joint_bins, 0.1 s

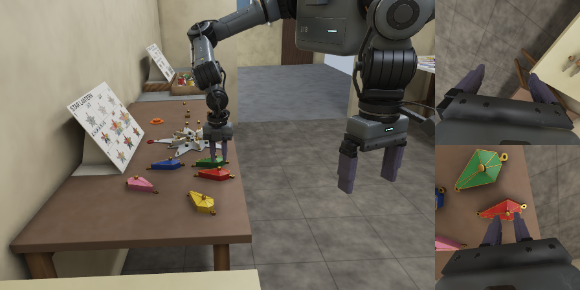R joints 70 24 -103 98 -72 -20 102, 394 -89 78, 0 0 -100, -87 49 0, 29. L joints -4 108 -17 129 -62 1 37, 300 450 244, 0 0 -100, 100 0 0, 94. Torso joints 666. Base. Camera 742 837 545, -32 -86 -39, -93 36 -4

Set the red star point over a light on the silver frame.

127 127 127 125 130 127 126 77 128 128 128 128 128 128 128 255 128 128 128 128
